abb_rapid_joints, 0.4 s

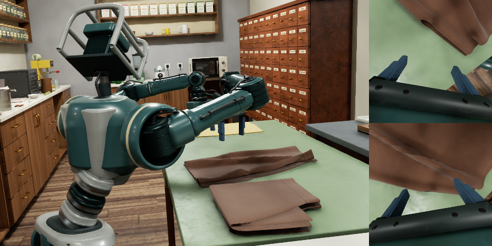R joints 108 20 -97 78 -73 90 -33, 514 -62 914, 1 5 -100, -100 -1 -1, 100. L joints 101 27 -88 81 103 -94 -35, 512 96 914, -1 -11 -99, -100 2 1, 98. Torso joints 240. Base. Camera -542 -1039 1238, 63 75 -18, 76 -65 -6
T_ROB_R: MoveAbsJ [107.6,19.6,-97.3,77.9,-72.5,89.7,-32.8], vmax, fine, tool0;
T_ROB_R: g_MoveTo 100.2;
T_ROB_L: MoveAbsJ [101.1,26.6,-87.5,80.9,102.9,-94.4,-35.2], vmax, fine, tool0;
T_ROB_L: g_MoveTo 98.4;
Set_torso [240.4];
Set_base [0.0,0.0,0.0];

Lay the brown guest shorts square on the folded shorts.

Set_base [24.9,56.5,-12.4];
